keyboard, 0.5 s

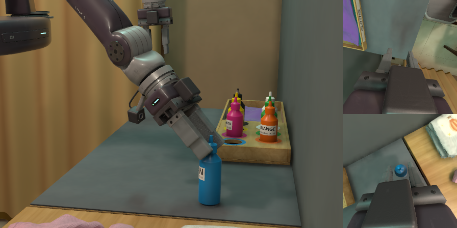R 66 235 838, 62 71 -32, -46 1 -89, 42. L -39 137 1529, 8 100 -2, -98 8 17, 40. Base. Camera 337, 0 21 98, 100 -1 0

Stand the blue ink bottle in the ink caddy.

R> r1 x18
